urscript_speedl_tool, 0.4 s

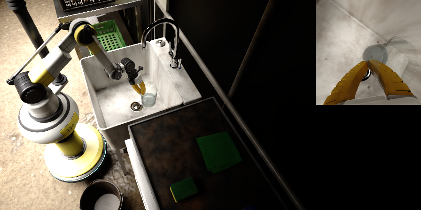R -105 1260 946, 30 94 -15, 84 -34 -42, 2. Camera 1342, 0 83 56, 100 0 0

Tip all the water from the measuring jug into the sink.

speedl(in_tool([0.000, 0.032, -0.090, 0.00, 0.00, 0.00]), a=5)
rq_move(255)
